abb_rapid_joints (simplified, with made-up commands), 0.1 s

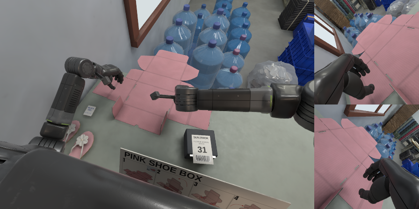R joints 80 12 -109 101 33 -72 96, 447 44 113, 5 -1 -100, 98 17 5, 30, tips 15 24 124, 21 69 126, 4 70 125, -12 70 122, -27 72 109. L joints 10 31 7 102 42 -75 -16, 469 357 112, 6 -1 -100, -95 29 -5, 30, tips 15 -24 124, 21 -70 126, 4 -70 125, -13 -70 122, -28 -72 109. Torso joints 367. Base. Head 17 56. Camera 61 23 666, 53 16 -83, 29 -96 0
T_ROB_R: MoveAbsJ [79.9,12.2,-108.9,100.7,33.4,-72.2,96.4], v10, fine, tool0;
T_ROB_R: g_MoveTo 30.2;
T_ROB_R: Set_thumb [14.9,24.2,124.5];
T_ROB_R: Set_index [20.8,69.2,125.7];
T_ROB_R: Set_middle [4.1,69.6,125.3];
T_ROB_R: Set_ring [-12.4,69.7,121.7];
T_ROB_R: Set_little [-27.4,72.1,109.3];
T_ROB_L: MoveAbsJ [10.0,30.8,7.0,102.3,42.2,-75.1,-16.1], v10, fine, tool0;
T_ROB_L: g_MoveTo 30.4;
T_ROB_L: Set_thumb [15.1,-24.4,124.1];
T_ROB_L: Set_index [20.6,-69.8,125.6];
T_ROB_L: Set_middle [3.9,-69.8,125.3];
T_ROB_L: Set_ring [-12.9,-70.3,122.1];
T_ROB_L: Set_little [-27.7,-72.1,109.2];
Set_torso [366.8];
Set_base [0.0,0.0,0.0];
Set_head [17.1,56.1];

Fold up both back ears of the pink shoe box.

T_ROB_R: MoveAbsJ [79.5,14.0,-108.1,93.7,37.0,-68.8,93.7], v300, fine, tool0;
T_ROB_R: g_MoveTo 30.3;
T_ROB_R: Set_thumb [15.1,24.1,124.5];
T_ROB_R: Set_index [20.6,69.5,125.7];
T_ROB_R: Set_little [-27.3,72.2,109.3];
T_ROB_L: MoveAbsJ [18.0,29.7,4.1,91.1,37.5,-73.4,-14.5], v500, fine, tool0;
T_ROB_L: Set_thumb [15.2,-25.2,123.9];
T_ROB_L: Set_index [20.6,-70.3,125.8];
T_ROB_L: Set_middle [3.7,-69.9,124.8];
T_ROB_L: Set_little [-27.1,-72.1,109.2];
Set_base [-0.1,0.0,0.0];
